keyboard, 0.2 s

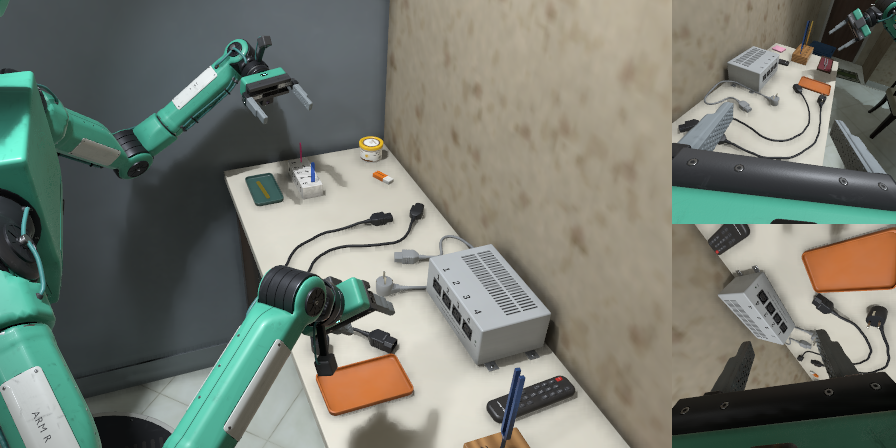R 46 749 767, 52 70 49, -81 59 3, 70. L -119 682 1377, 54 30 -78, -82 0 -57, 110. Camera 975, 0 59 81, 100 1 0

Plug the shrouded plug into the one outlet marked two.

R> a2 f29 w44 k12 q9
